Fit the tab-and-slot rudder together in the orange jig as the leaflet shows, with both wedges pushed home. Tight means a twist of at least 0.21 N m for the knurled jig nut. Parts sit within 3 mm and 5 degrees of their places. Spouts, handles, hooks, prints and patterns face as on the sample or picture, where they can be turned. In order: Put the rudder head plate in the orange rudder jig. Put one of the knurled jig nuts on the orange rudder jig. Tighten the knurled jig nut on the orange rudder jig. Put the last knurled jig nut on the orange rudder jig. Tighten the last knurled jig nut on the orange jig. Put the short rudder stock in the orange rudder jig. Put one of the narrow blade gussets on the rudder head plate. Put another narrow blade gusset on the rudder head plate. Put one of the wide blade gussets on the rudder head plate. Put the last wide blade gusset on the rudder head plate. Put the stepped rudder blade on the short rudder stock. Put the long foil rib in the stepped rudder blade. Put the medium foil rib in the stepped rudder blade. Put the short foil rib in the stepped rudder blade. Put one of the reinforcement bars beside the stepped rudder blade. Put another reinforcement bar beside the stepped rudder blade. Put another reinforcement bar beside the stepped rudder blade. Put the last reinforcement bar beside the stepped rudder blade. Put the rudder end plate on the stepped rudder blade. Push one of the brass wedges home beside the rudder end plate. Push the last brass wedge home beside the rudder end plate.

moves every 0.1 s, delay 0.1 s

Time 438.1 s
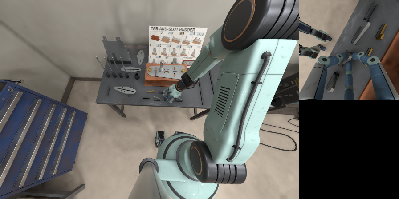C569 R534676321466594495503506600016t500484647i514508647m486508646e555533302

hold
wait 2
Rt500505500i496498500m504498500
hold
Rt500505500i496497500m504498500
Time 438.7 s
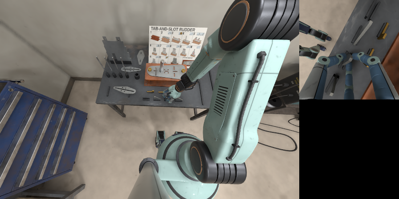C569 R534678321466594495503506600015t500485647i514508647m486508647e555534303

Rt500500499i495497500m500499500
Ri497498500m499500500
Rt500505498i496497498m505497498
Rt500509496i494496495m509494495
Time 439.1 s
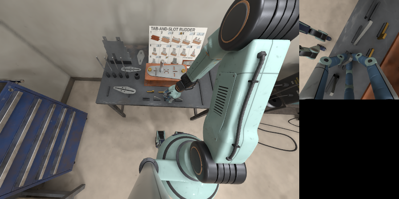C569 R534678321466594495503506600010t500486647i510506647m488507647e555534303

Rt500512495i491494493m512493493
Rm508493494
Rt500509496i493494495m508494495
Rt500509496m507494496
